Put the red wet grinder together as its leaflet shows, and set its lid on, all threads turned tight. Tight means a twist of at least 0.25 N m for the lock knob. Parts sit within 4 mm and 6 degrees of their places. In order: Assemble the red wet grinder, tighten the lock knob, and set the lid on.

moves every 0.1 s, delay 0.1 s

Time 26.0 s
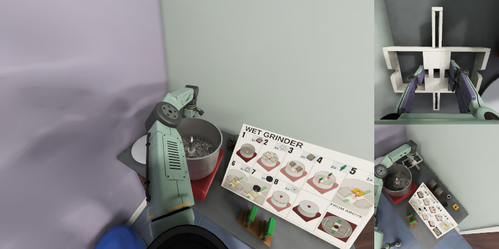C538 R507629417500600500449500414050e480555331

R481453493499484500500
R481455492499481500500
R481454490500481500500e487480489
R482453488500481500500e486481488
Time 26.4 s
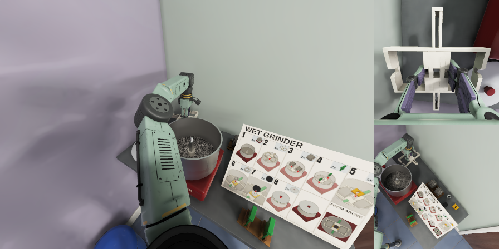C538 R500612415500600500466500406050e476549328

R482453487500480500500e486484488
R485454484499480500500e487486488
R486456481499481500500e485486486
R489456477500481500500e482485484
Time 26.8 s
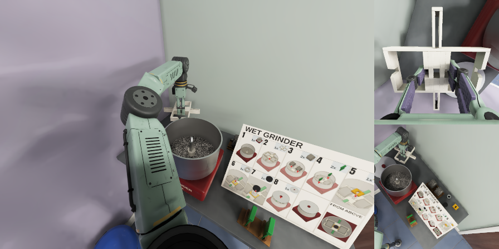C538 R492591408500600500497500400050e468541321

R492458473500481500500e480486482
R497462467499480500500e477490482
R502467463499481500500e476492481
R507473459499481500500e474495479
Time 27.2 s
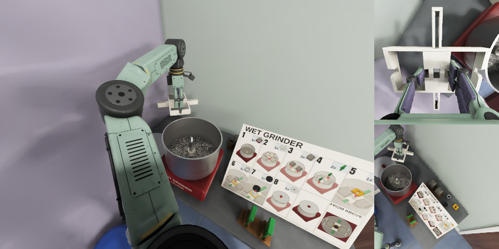C538 R490575397500600500524500403050e459536313

R511478455499480500500e476493477
R515486453499480499500e475497478
R518491452499480499500e478496477
R519497453499481499500e480500481
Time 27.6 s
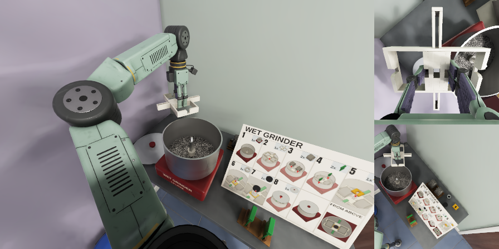C538 R494567381500600501547501412050e451534306

R520501452499481500500e482502483
R519506453499481500500e483503484
R518511453499481499500e482508487
R514514459498483499500e484509489
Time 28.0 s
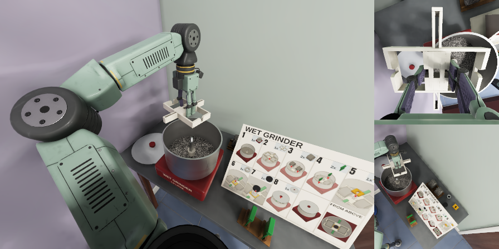C538 R501567361499600501570502428050e443534297

R511516465498485499500
R507516473499488499500
R505515480499490499500
R502513487499494499500
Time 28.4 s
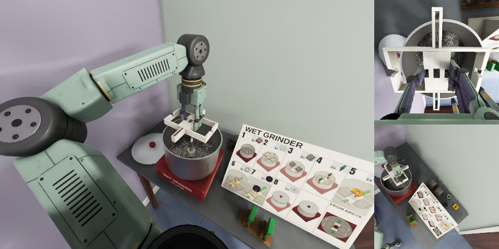C538 R505573347500600501583501445050e437535292

R501509494
R500505498500499500500
hold
hold
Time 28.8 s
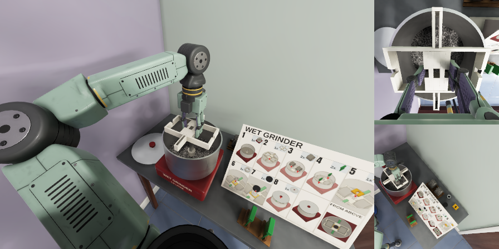C538 R506577343500600500587500450050e436536290

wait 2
R501501500
R503503499500501500500
R503504499
R501505499
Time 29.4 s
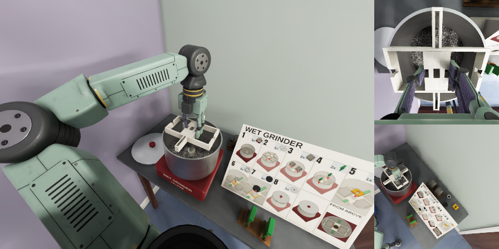C538 R507578343500600500586500450050e436536291

R500505500
R500506500
R500506500
R500506500
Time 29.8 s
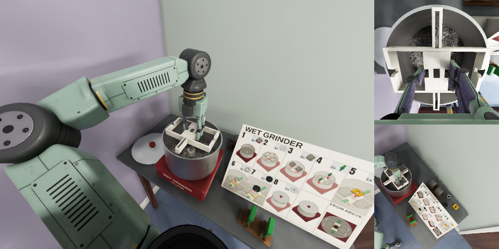C538 R507581343500600500586500449050e435537291

R500505500
R500505500
R500505500
R500505500
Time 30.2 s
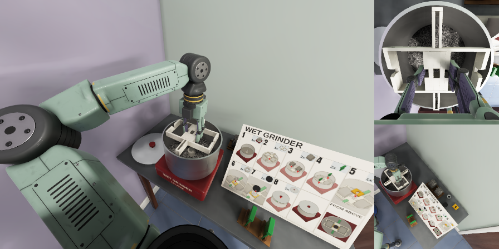C538 R507583343500600500586500450050e435538291

R500505500
R500506500
R500506500
R500505500
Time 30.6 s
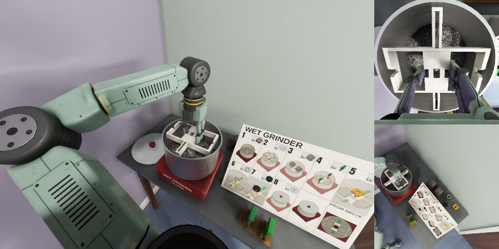C538 R507586343500600500586500450050e434539291

R500505500
R500505500
R500506500
R500505500
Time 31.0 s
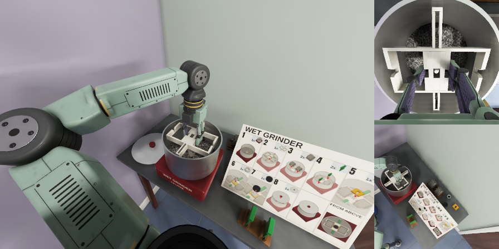C538 R507588343500600500586500450050e434540291

R500505499
R500505499
R500506500
R500506500
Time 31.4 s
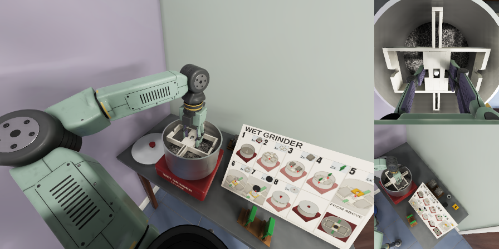C538 R507590343500600500586500450050e434541291

R500506500
R500505500
R500505500
R500505500
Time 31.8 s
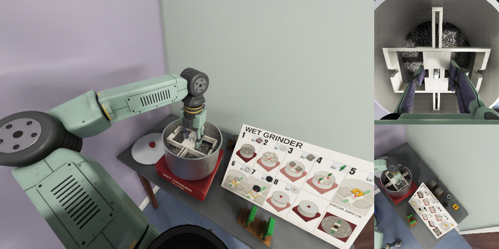C538 R507593343500600500586500450050e433542292

R500505500
R500505500
R500506500
R500506500
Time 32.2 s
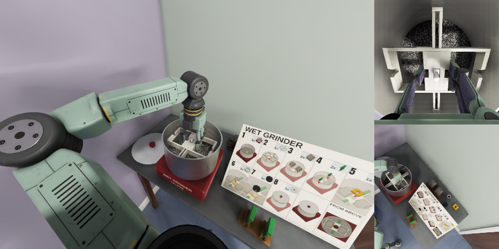C538 R507596343500600500586500450050e433543292

R500506500
R500505500
R500505500
R500505500
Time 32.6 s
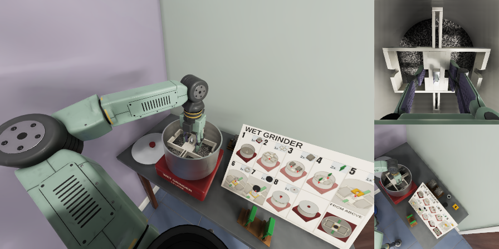C538 R507598343500600500586500449050e432544292

R500506500
R500506500
R500505500
R500505500
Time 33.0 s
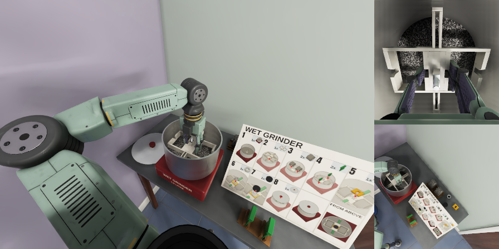C538 R507601343500600500586500450050e432545292

R500505500
R500505500
R500505500
R500506500
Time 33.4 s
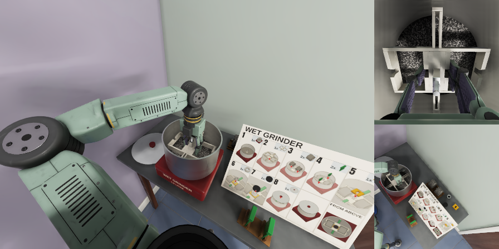C538 R507602343500600500586500450050e432546293

R500505500
R500500500
R500499500
hold
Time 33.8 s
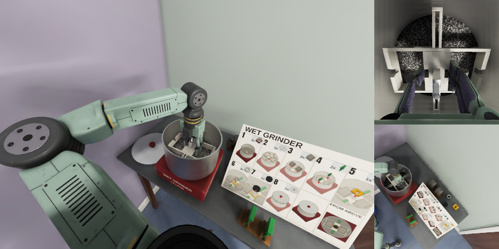C538 R507603343500600500586500450050e432546293

hold
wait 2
R500500500500500500516
hold
R500500499
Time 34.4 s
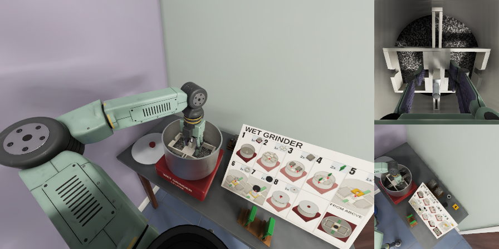C538 R507603343500600500586500450054e432546293

hold
hold
hold
R500490500
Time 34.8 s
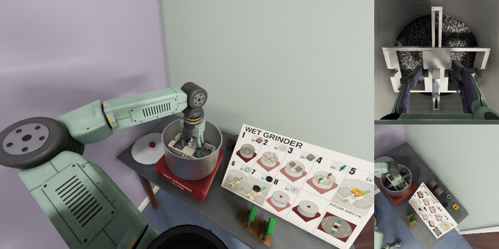C538 R507603343500600500586500450066e432546293

R501478501
R506466505e507500510
R512460509500500500507e512501518
R520459516e522490522
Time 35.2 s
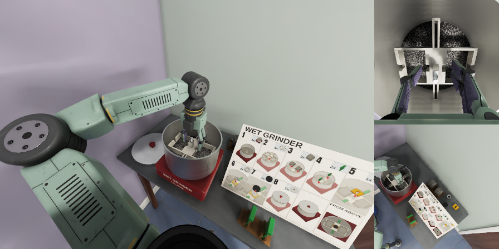C538 R509591345501600500586500449067e434545296

R528459522501500500500
R538463526
R542473528501500499500
R547487530501500499500
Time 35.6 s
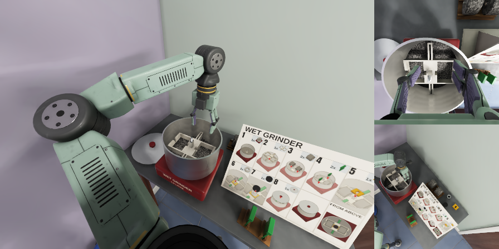C538 R523576355501600501586500449073e449537306

R549499530e543504535
R550512528502500500500e542517537
R549522526e539519532
R547530523502500499500e537517526
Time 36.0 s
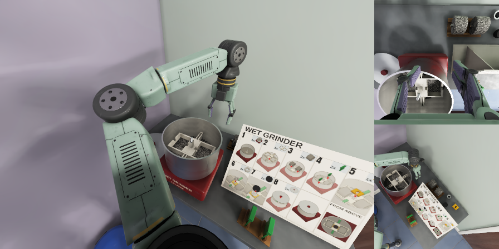C538 R540578365501600502586500449073e462539317

R546533521
R543537519502500499500
R542539518502500499500
R539540516502500499500
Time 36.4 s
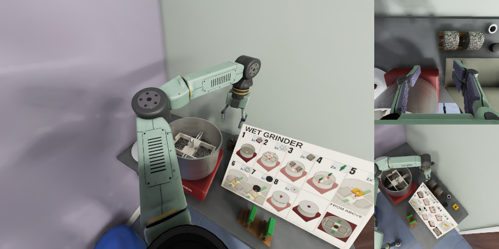C538 R558591373502600503586500450073e478545327

R537541514502500499500
R531538512
R525534509502500499500
R519529507
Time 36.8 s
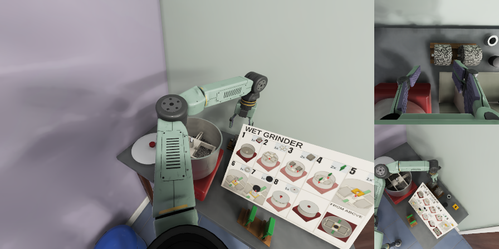C538 R573607379503600505586500450073e492554333

R513525504
R507518503
R502512501
R500506500
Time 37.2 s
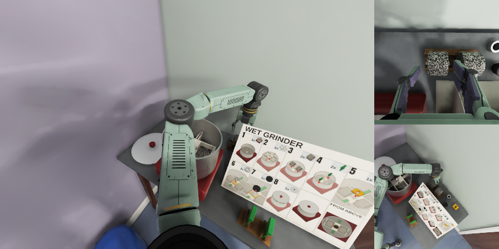C538 R577615380503600506586500450073e495558334

hold
hold
R500500500
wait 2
Re500495499
Re501485496
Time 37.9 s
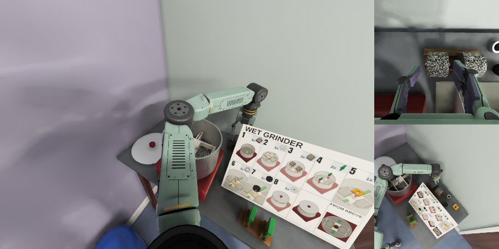C538 R577616380503600506586500450073e495559334

Re503477494
Re505473492
Re504476492
hold
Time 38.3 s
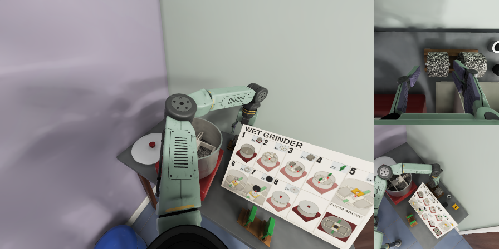C538 R577616380503600506586500450073e496551332

hold
hold
hold
R500501498
R500503496e497506502
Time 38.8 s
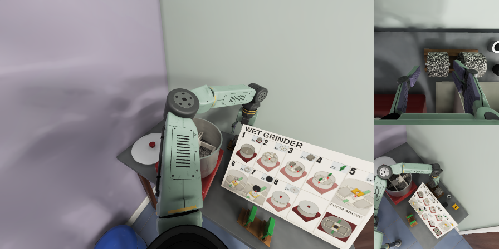C538 R577616380503600506586500450073e497548331

R500504496500501499500e495509503
R500505497e495509503
R499504498500501500500e497505502
R500505499
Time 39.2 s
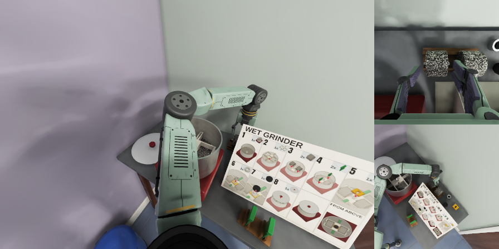C538 R577618378504600506586499449073e495551332

R500506500
R500506500
R500505500
R500505500
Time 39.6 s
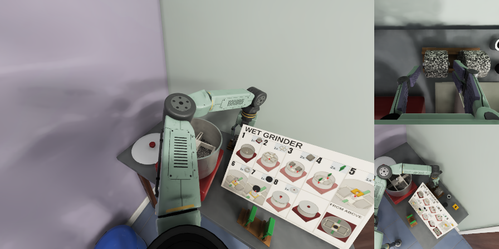C538 R577620378504600506586500448073e495552332

R500506500
R500506500500500500493
R500506500
R500505500
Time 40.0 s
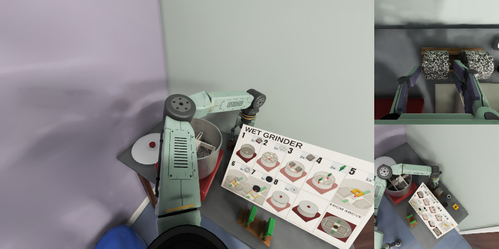C538 R577622378504600506586500448073e495553333

hold
R500501500
R500500500500500500460
R500500500500500500460
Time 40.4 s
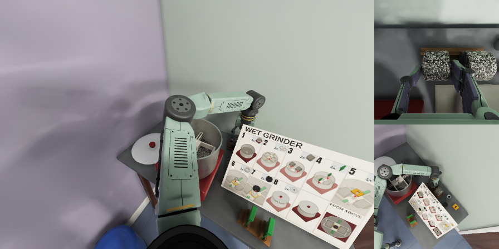C538 R577624378504600506586500448065e495554333

R500500500500500500460
R500500500500500500460
R500500500500500500490
R500500500500500500490
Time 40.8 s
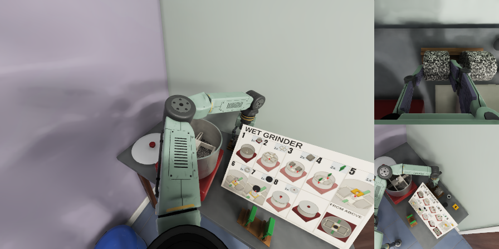C538 R577624378504600506586500448056e495554333

R500500500500500500490
hold
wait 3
R500490500
R500478500
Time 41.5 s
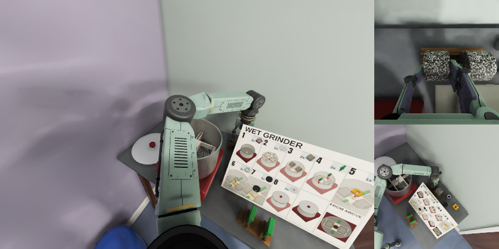C538 R577624378504600506586500448056e495553333

R499462500
R497450499e498486495
R489444498500500500500e491487494
R481443496e485491495
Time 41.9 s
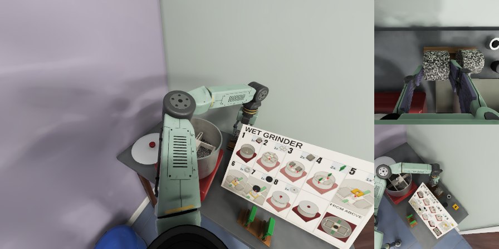C538 R576611378504600506586500448056e495549331

R471446495499500500500e479491494
R466451493
R462455493499500501500
R459455492
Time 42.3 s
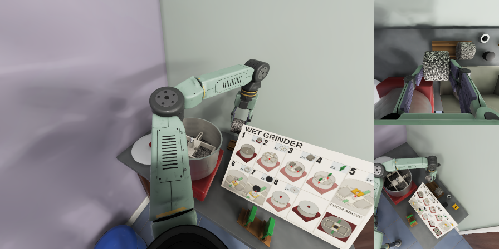C538 R566590376504600504586499448056e487545328

R458458491499499501500
R455460491
R452462491
R452465490499500501500
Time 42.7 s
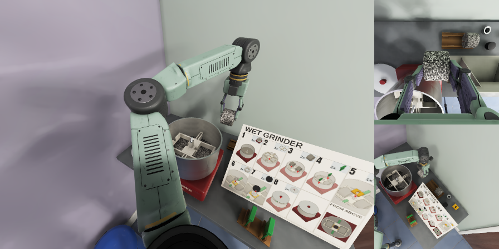C538 R549574373503600504586500449056e475537322

R450469490
R448475488
R447484483499500500500
R448492477
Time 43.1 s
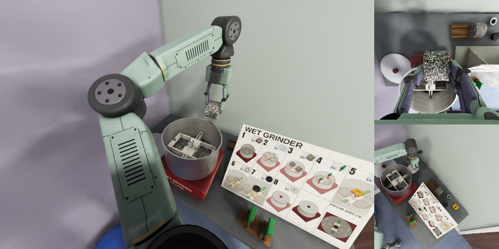C538 R529562369502600503586500449056e462533313

R448495473499500501500
R449497471
R455506473498500501500
R464518478
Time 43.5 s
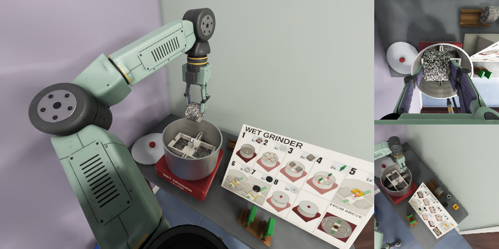C538 R508560358501600502586500449056e446533300

R474533484e473516478
R482542489499499500500e477518483
R489543493e483519491
R495539496499500500500e488518497
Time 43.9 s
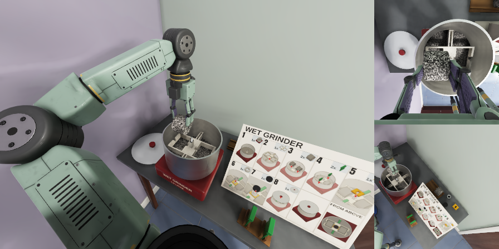C538 R496572351501600501586500449056e434540291

R499532498e493514500
R500525499
R500516500
R500509500
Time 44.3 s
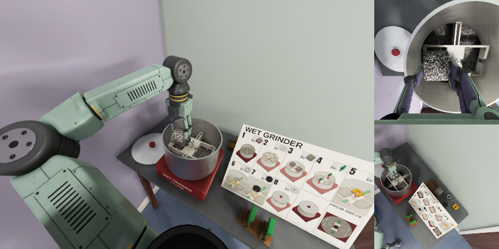C538 R495588350501600500586499449056e430547290

R500503500
R500500500
hold
hold
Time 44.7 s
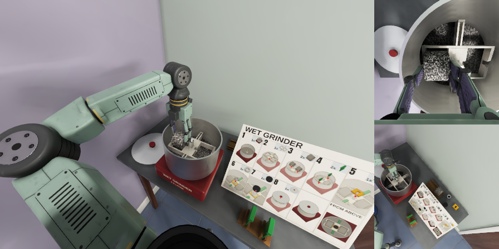C538 R495590350501600500586499449056e429548290

hold
R500498499
R501500499
R501502499
R500503500
R500504500
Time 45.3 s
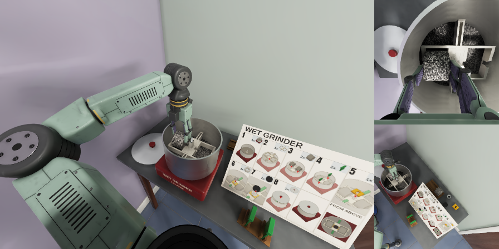C538 R495591350501600500586499449056e429549290

R500503500
R500503499
R500503499
R500503500
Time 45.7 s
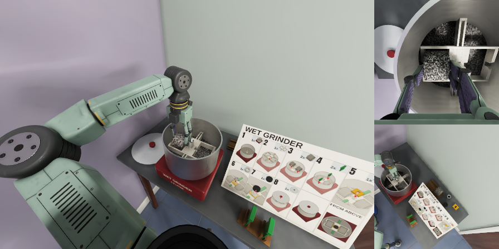C538 R495593350501600500586499449056e429549290

R500503500
R500503500
R500503499
R500502500
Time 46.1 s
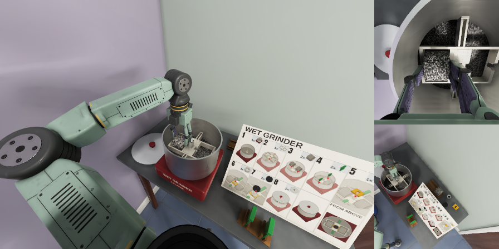C538 R495596350501600500586499449056e428551290

hold
hold
R500498500
hold
hold
